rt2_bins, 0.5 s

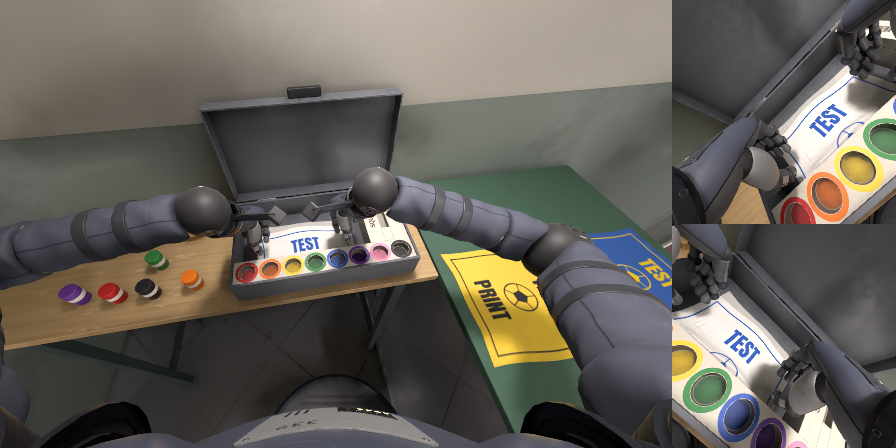R 477 -15 74, -13 -2 -99, 93 35 -13, 21, tips 15 29 125, 21 65 125, 4 65 126, -12 65 121, -28 67 109. L 445 174 74, -13 -2 -99, -99 2 13, 21, tips 15 -29 124, 21 -65 125, 4 -65 126, -12 -65 122, -28 -67 109. Base. Head 0 52. Camera 126 0 560, 62 0 -79, 0 -100 0

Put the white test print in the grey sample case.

0 134 129 163 131 111 128 29 128 101 128 128 154 128 128 154 128 128 155 128 128 151 126 134 129 164 131 110 128 28 128 155 128 128 102 128 128 101 127 128 103 129 129 104 125 128 128 128 128 128
